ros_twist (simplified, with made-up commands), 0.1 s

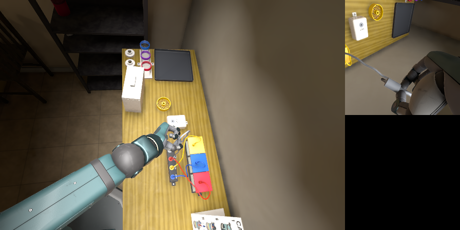R 408 -497 1275, -9 -85 -52, 96 6 -28, 0, tips 18 37 106, 19 53 107, 7 45 63. Base. Camera 269 -382 1818, 39 -14 -91, -4 -99 14

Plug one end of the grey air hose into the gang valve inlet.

twist: {linear: {x: 0.001, y: -0.002, z: 0.121}, angular: {x: -0.05, y: 0.00, z: 0.04}}
gripper: {position: 0.000}
thumb: {thumb_x: 0.000, thumb_y: 0.000, thumb_z: 0.000}
index: {index_x: 0.000, index_y: 0.000, index_z: 0.000}
middle: {middle_x: 0.000, middle_y: 0.000, middle_z: 0.000}
cmd_vel: {linear: {x: 0.000, y: 0.000}, angular: {z: 0.00}}
